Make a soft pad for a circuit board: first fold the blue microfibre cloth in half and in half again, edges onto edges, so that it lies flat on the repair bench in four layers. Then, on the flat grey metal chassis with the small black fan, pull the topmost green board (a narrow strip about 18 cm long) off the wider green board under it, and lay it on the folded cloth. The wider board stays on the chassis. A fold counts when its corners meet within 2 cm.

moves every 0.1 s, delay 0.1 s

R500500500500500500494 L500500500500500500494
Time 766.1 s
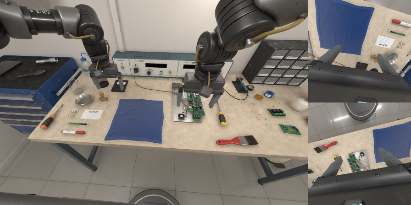C548 R541586323500600500400500506110e582478288 L447600364500600500400500506110e408515318

R497505499500504500500 L499504496500504500500
R492514499500511500486e503513515 L497511489500511500487
R488521499501517501500e506523525 L496516485501517501500
R486524500501519501479e505526527 L495519483501519501493
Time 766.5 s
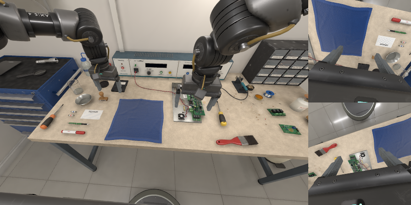C548 R538592323499600501403499523110e583483293 L446605359499600501403499523090e405516318

R486524500501520501500e497522523 L495519483501520501500
R486525499501520501472 L495519482501520501493
R485524498501520501500 L495518482501520500500
R485524498501520501491 L495519481501520500492
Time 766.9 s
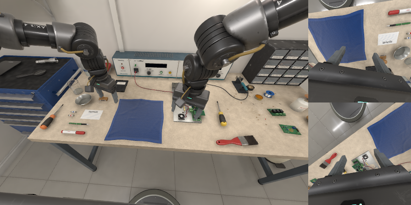C548 R532602322499600502414498550075e579492302 L444613352499600503413498550076e400519317

R486523499501520501500 L495519482501520501500
R486524499501519501493 L496519482501520501493
R487524499501519501500 L496519482500520501500
R486525499501520501493 L495519482500520501493e493508499
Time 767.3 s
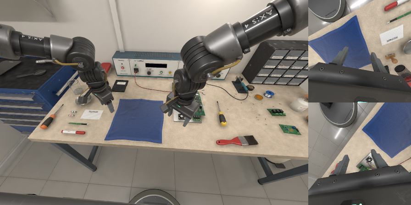C548 R527611322499600504428496570067e573500308 L442620345498600504429496570067e396523316

R486524499501520501500 L495519482501520501500e491511499
R486524499502520501493 L495519482501519500492e488518499
R486524499502520501500 L495519482501519500500e489519499
R486524499501520501492 L495519482501520501493
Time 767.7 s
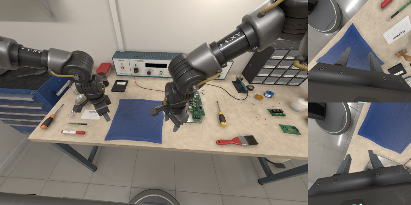C548 R520622321499600506455494589046e566508313 L440629337499600506454494589046e392529316

R487525498501520501500 L496519483501520501500
R488524498501519501496e482521508 L497519485501520501496
R489527499501519501500e482523507 L497521485501519501500e491520500
R489529499501517501497e485529509 L496523485501517501496e492522499
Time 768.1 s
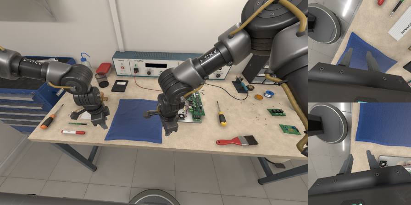C548 R515633321499600507481493598038e559517317 L439638330499600508481492598037e389535316

R489536499501516501500e492545513 L496528485500516500500
R489544500501515501500e497557515 L496534486500516500500e493533499
R492543500501514501500e496555511 L497534488500514501500e493536498
R494534500501511500500e496543506 L498527492501510501500
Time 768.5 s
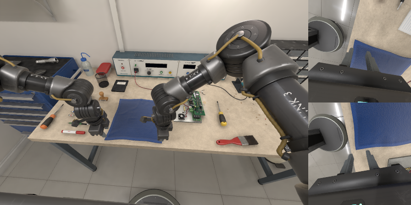C548 R511648321500600508500492600038e556538322 L437649325500600508500492600037e386548315

R496520499501506500500e499528503 L499516495501506500500
R498508498500502500497e500511501
R500501499500501500497
R501500500500500500497
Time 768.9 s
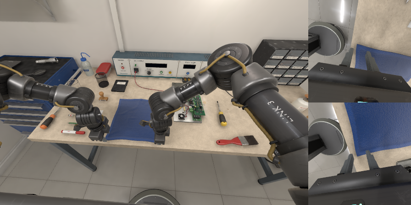C548 R510653321501600509506491599035e556545323 L437653324501600509506491599037e385551315

R501500500
hold
L500500500
hold
hold
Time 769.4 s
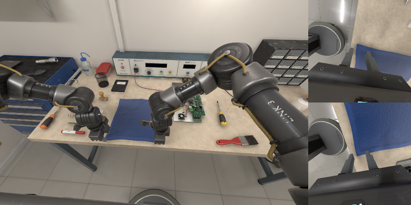C548 R510653321501600508506491599035e556544323 L437653324501600509506491599037e385551315

R500508499 L500508500
R500516499e501520501 L499516500
R500518499e504524502 L499518499
R500514500500500500493e504520500 L500514500500501500491
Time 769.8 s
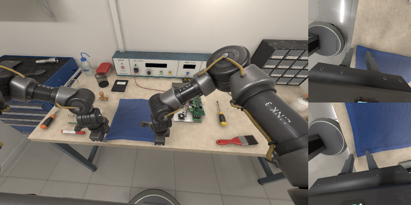C548 R510657320501600508506492599035e557550323 L437657324501600509506491599037e386554315

R500508501 L501508501
R500504500500500501485 L500504500500500500483
R500504502 L500504501
R500504504500500500490 L500504504500500500490
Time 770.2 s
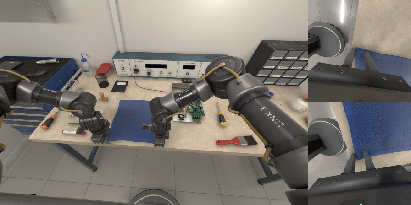C547 R510661321500600509506491599021e557554324 L437661325500600509506491599020e386557316

L500504504500500500490
R500504501500500500495 L500504502500500500494
R500504502500500500495 L500504501499500500495
L500505501499500500500
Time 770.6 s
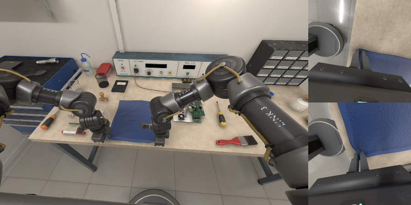C547 R510660322500600510506490599006e557554324 L437660326500600510506490599006e386556316

R500505501
hold
R500505501499500500490
hold
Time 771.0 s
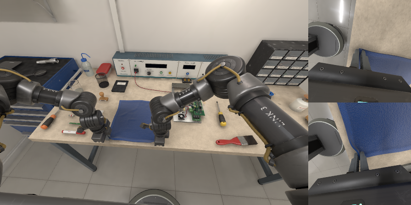C547 R510660322500600510505490599003e557554324 L437660326500600510506490599006e386557316

hold
hold
R501493506500501500500 L500493505500500500500
R501481512501501501500 L501481511501500500500
R502471518503500501500 L502472518503500500500
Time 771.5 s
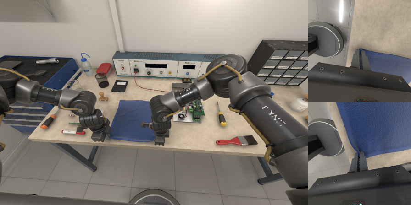C548 R510657324500599510506490599003e559551323 L437657327501599510506490599005e386554315

R503467521504499501500 L503467521504500500500
R503464527506500502500 L504464527506500500500
R503465534507500503500 L505465534507500499490e503476500
R503470542509500503500 L506470543508500499500e505478501
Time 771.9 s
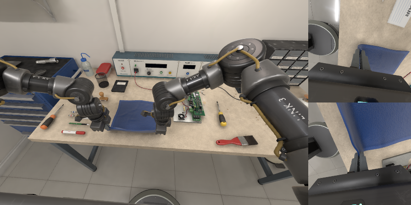C547 R511641337496598519506481598003e564539323 L439641341501598519506481598004e386544315

R504478548510500503500 L506477547509500499500
R504488552511500503500 L506487551511500500500
R504497552511500503500 L507497551511500499500
R505507548511500503500 L507507548511500499500
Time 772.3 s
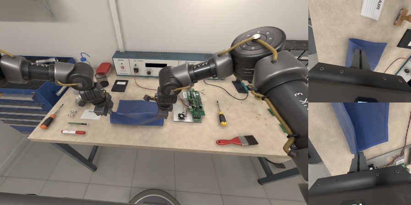C548 R513636355493595531507469595003e568537323 L441636359502595531506469595004e390541317

R504513545510500503500e503515502 L505514545510500499500e512514509
R503519540509499503500 L505520540509500500500
R502522538508499503500 L505522538508500500500
R503525534507500502500 L505524534507500499500
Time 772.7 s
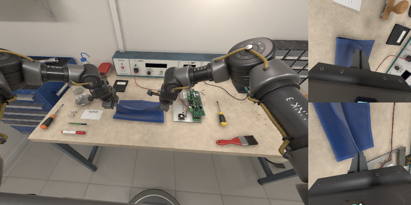C548 R514644375489589543509457590003e568545324 L443644378502590543506457590004e395548321

R502524531507500502500 L504523532507500499500
R501521526506500502500e502530500 L504521526506500499500
R501518522504500501500e502528499 L503518522504500500500
R502515519503500501500e498523499 L503515518503500500500
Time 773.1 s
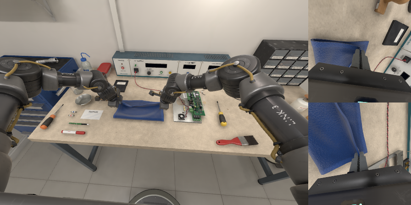C548 R515652384487586549510452587003e568557324 L444652388503588548505452588004e401556323

R501513515e494515499 L503513516
R501508510 L502508509
R500503503501500500500 L500503503501500500500
hold
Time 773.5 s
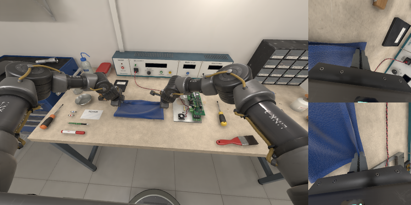C548 R515655389486586550510451587003e566560323 L445655392503587549505451587004e404559324

R500499499 L500499499
hold
hold
R500500500500500500519 L500500500500500500518
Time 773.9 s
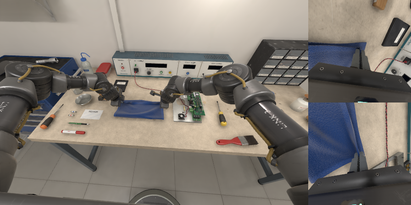C548 R515655389486585550510451586003e566560323 L445655392503587550505450587004e403559324

hold
hold
hold
R500498500500500500505 L500498500500501500506
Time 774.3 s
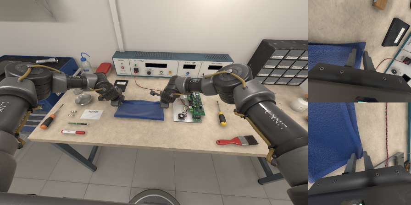C548 R515655389486585550510451586022e566560324 L445655392503587550505450587022e403559324

R500488499500503501500 L500488500500504501500
R501477497500507503505 L500478499500507502503e494481499
R506472496499511505500 L499476498500509502500e493479498
R513475496498513506500 L499483496499511503500
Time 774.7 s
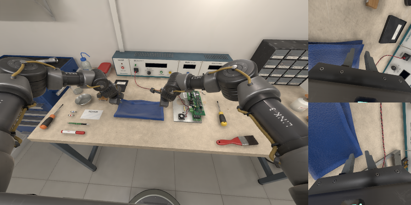C548 R517646388488585551522452585032e569555324 L445647392506587549516451586031e401554324

R519480496498515506500 L499490496498515504500
R523484497498516507505 L499494496498518505503
R524486497497517507500 L499495496499519505500
R526486497497518507503 L499496495499519505500e491500496
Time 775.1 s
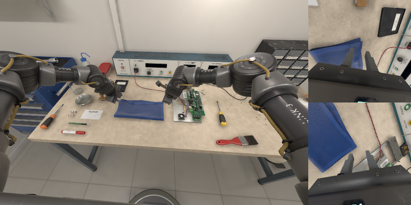C548 R525640387491586551543457580037e578551323 L444645390511588545537454581034e399549322

R526487497498518507500 L498497494498518505500
R528489499498518507500 L497498493498518505504
R528493500497517507500 L498498494499519504500
R528495502497517508504 L499499494498519505500
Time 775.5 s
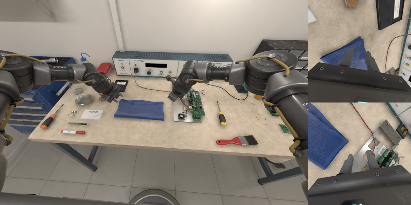C548 R537635386495587549568467565044e587549322 L443644387517591539563460567038e396549321

R527497502498517508500 L499500495498519505500e498500499
R525499503498518507500 L499502494498519505500e498502499
R525501504497518507500 L498504494499518505500
R525501505497517507504 L498503495499518505503
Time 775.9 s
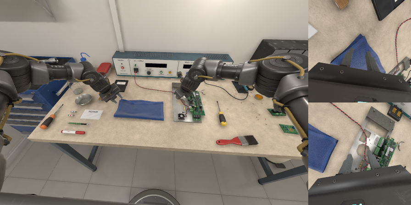C548 R548634388498588547586477547048e594550321 L443644385519593532581467548038e396548321

R527502507498517507500 L498504495498519505500
R527504507498518507500 L499505494498519505500
R528505507498518507500 L499506494498518505500e503505502
R528505507498517507503 L498506495499518505500
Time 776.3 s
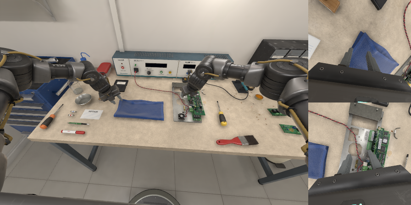C548 R558636390500590544595487527048e599553319 L442646383520595525592473528041e397548322

R527505507498517508500 L497507494498519505500
R526505506498517508500 L497507495498519505503
R524504506498516506500 L499507495499519505500e505504504
R520503505498513505500 L498506495499517504500e504506502
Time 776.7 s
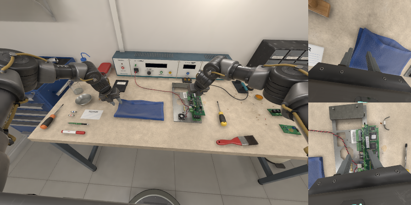C548 R569638393501591542600497503051e602556318 L441649381519597517598480502044e400549323

R511502503499507503500 L498504496499511503500
hold
hold
hold
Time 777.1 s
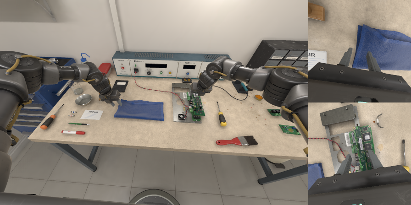C548 R572639394501591541600500497051e603557317 L441651380518597515598483493044e401551324

hold
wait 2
L503507501
L506515502
L506517501
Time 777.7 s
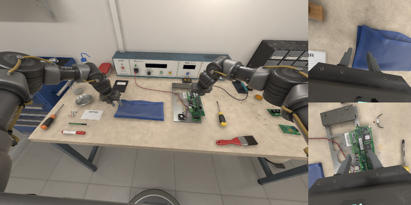C548 R572639394501591541600500497051e603557318 L442654381518597515598483493044e403553325

L503514501
L502512500
L501511500500500500489
L501507500
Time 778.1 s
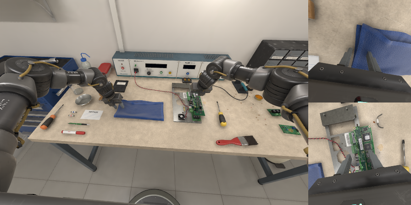C547 R572639394501591541600500497051e603557318 L443659381518597515598483493044e405557326

L501504500500500500478
L501505500
L503504500500500499490
L502503500500500499490
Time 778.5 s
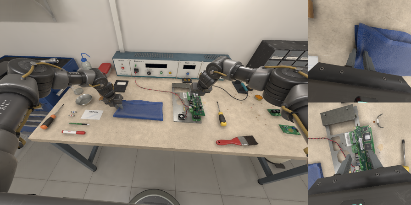C548 R572639394501591541600500497051e603557318 L443660381517597515598484493020e406557326

L503503500500500499490
L501504500500500500494
L501504500500500500494
hold
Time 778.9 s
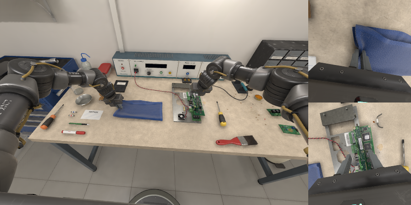C547 R572639394501591541600500497051e603557318 L444659381518597515598483493008e405557326

hold
hold
L505496499500500503500
L511488499500500505500
L519484499500499507500
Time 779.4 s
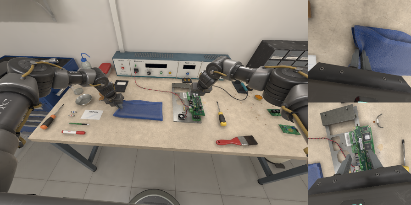C548 R572639394501591541600500497051e603557317 L447656381514598515599487493007e408555326

L523483498501499509500
L527484497502499511500
L530487496502499513500
L534491496503499513500
